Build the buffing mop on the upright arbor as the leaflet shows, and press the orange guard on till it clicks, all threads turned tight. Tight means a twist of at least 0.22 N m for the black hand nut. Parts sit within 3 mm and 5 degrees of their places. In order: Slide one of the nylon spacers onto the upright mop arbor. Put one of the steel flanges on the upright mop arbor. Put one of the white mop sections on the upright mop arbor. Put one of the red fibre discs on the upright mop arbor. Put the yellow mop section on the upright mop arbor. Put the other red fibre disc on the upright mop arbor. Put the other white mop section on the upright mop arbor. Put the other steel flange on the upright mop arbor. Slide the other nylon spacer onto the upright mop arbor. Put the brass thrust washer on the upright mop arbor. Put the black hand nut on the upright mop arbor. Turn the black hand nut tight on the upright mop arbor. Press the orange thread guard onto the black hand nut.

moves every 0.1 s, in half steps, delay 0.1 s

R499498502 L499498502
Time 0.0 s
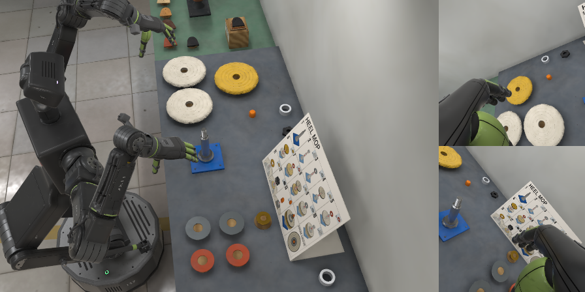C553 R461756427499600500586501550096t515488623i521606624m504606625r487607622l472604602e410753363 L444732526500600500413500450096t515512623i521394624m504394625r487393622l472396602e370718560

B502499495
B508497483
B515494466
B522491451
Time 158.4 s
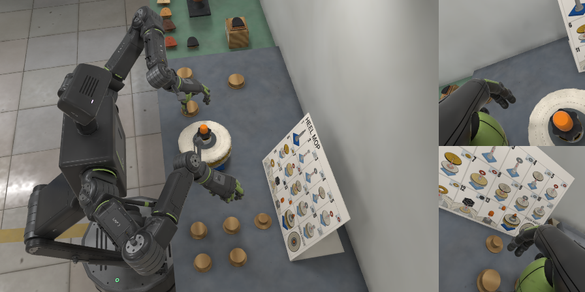C553 R499802426502600502599498488062t515508624i524585625m506585625r490541566l479539559e447751355 L473780507505600497417503444069t515495624i524411625m506411625r490460565l479461559e431735567

L475468550e441492537
L484478532
L494488517
L497496505
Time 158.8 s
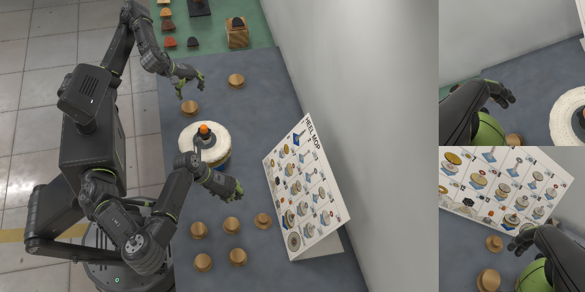C553 R499802426502600502599498488062t515508624i524585625m506585625r490541566l479539559e447751355 L469774517505600497417503444069t515495624i524411625m506411625r490459566l478461560e419733576

hold
hold
hold
hold
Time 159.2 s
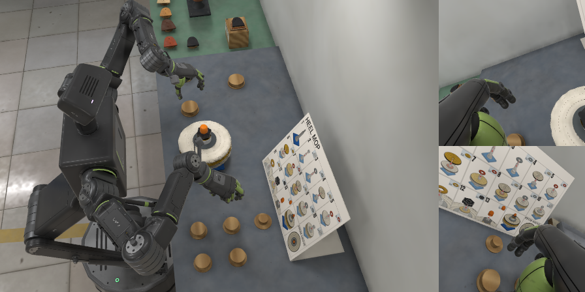C553 R499802425502600502599498488062t515508624i524585625m506585625r490541566l479539559e447751355 L469774517505600498417503444069t515495624i524411625m506411625r490459566l478461560e419734576

hold
hold
hold
hold
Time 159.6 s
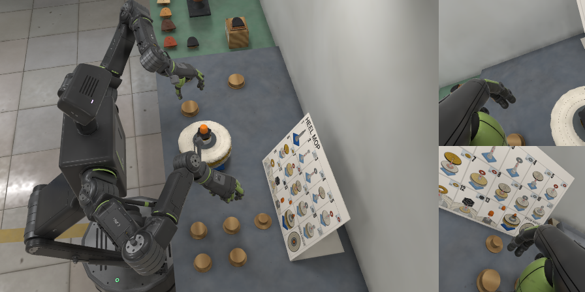C553 R499802426502600502599498488062t515508624i524585625m506585625r490541566l479539559e447751355 L469774517505600498417503444069t515495624i524411625m506411625r490459566l478461560e419734576

done
